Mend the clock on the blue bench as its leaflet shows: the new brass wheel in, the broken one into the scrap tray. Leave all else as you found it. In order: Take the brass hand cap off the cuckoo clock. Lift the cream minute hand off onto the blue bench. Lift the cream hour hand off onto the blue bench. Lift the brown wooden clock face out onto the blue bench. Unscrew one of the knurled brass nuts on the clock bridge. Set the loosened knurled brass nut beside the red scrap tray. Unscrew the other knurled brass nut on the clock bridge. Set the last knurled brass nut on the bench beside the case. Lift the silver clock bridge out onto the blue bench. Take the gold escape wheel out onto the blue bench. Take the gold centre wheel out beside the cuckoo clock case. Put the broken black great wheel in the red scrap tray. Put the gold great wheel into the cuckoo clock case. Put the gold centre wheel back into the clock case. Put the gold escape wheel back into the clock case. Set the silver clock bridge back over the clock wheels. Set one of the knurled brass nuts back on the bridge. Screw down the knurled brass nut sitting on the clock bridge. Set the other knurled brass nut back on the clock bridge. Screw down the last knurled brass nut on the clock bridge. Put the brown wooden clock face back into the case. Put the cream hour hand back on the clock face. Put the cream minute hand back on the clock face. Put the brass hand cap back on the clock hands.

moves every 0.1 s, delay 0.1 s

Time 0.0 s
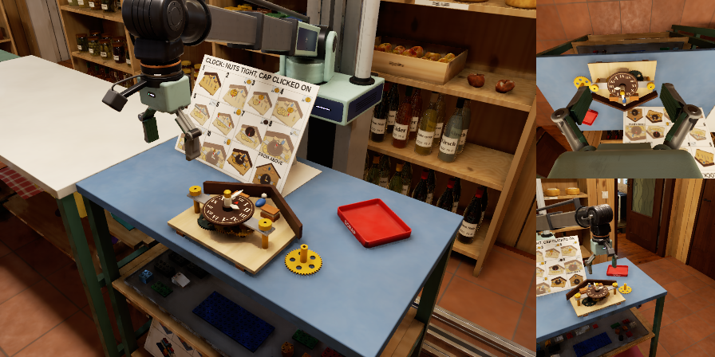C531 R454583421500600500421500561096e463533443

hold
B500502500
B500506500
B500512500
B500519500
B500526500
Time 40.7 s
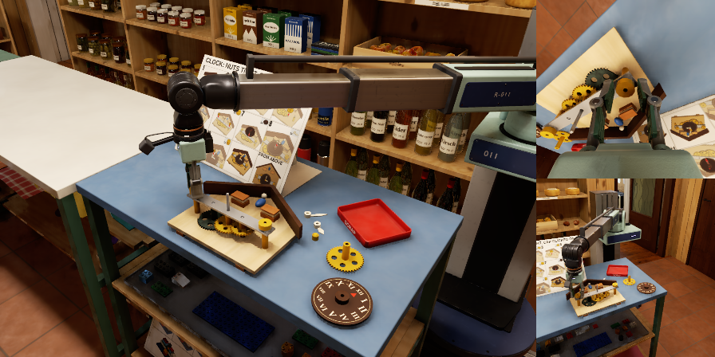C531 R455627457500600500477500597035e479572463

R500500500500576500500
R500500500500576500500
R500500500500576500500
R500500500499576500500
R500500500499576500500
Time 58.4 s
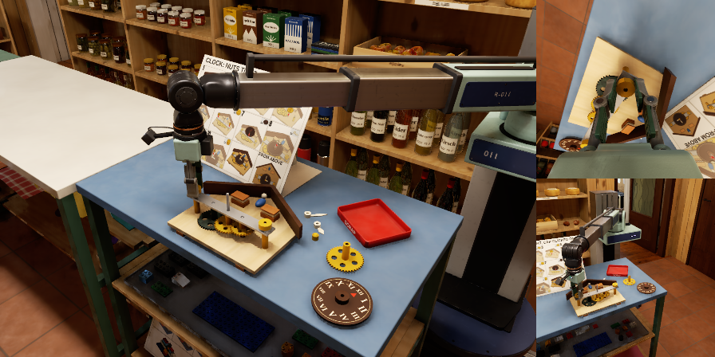C531 R455626457500600500488500599027e479571463

R499500500500423500500
R499500500500423500500
R499500500500423500500
R499500500500423500500
R499500500500422500500
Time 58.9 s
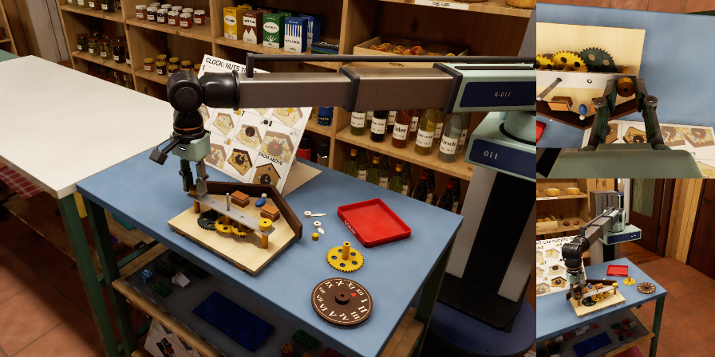C531 R455626457500600500405500533027e479571463

R499500500500422500500
R500500500500422500500
R500500500500423500500
R500500500500423500500
R500500500500423500500
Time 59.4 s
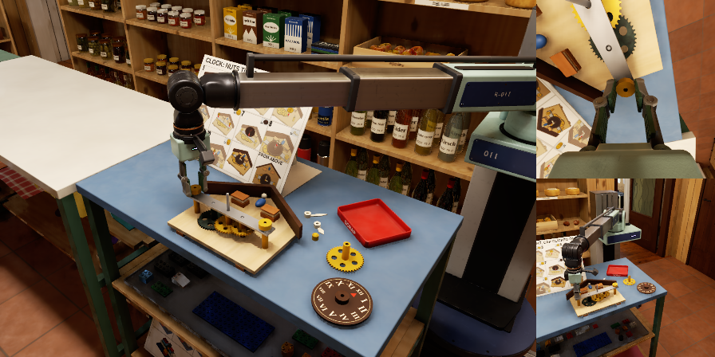C531 R455626457500600500430500429027e479571463

R500500500500427500500
R500500500500447500500
R500500500500471500500
hold
hold
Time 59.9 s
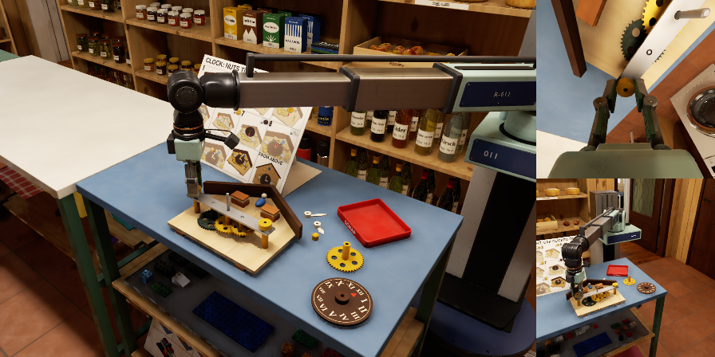C531 R455626457500600500501500400027e479571464

hold
hold
R500500500500504500510
R500500500500512500508
R500500500500532500500
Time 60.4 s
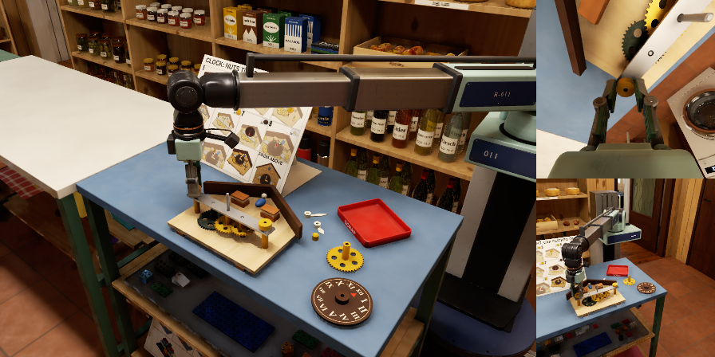C531 R455626457500600500498500400037e479571464

R500500500500553500500
R500500500500568500500
R500500500500574500500
R500500500500575500500
R500500500500576500500
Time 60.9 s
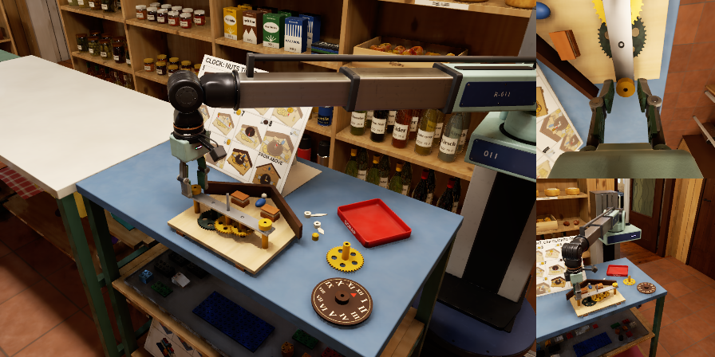C531 R455626457500600500427500432035e479571464

R500500500500576500500
R500500500500576500500
R500500500500576500500
R500500500500576500500
R500500500499577500500
